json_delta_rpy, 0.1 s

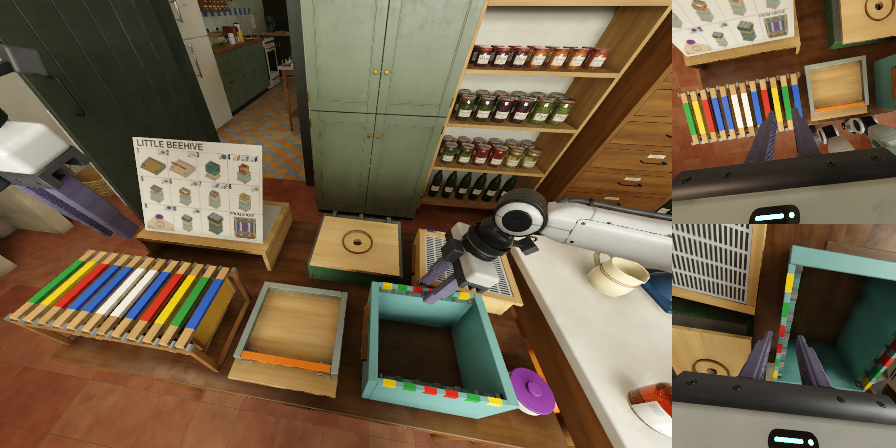R 425 -219 175, 4 26 -97, -99 15 0, 40. L 398 341 408, 20 -3 -98, -16 -99 0, 25. Base. Camera 152 0 653, 72 0 -69, 0 -100 0

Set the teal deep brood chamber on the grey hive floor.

{"right": {"position": {"x": -0.1, "y": -0.1, "z": -15.9}}}
